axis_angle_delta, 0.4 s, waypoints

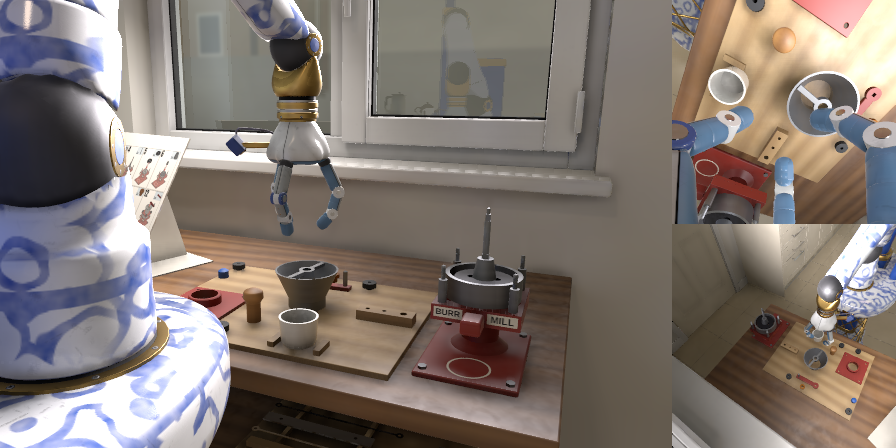R 473 2 165, 0 -1 -100, 100 3 0, 54, tips 0 -38 146, 29 17 146, -29 17 146. Camera -244 -387 352, 89 41 -23, 42 -91 0

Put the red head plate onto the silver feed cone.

position: -1.6 15.0 -6.0; rotation: 0.73 -0.12 0.68 1.0; gripper: 6.5; thumb: 0.0 -0.3 0.1; index: 0.6 0.4 0.1; middle: -0.6 0.4 0.1
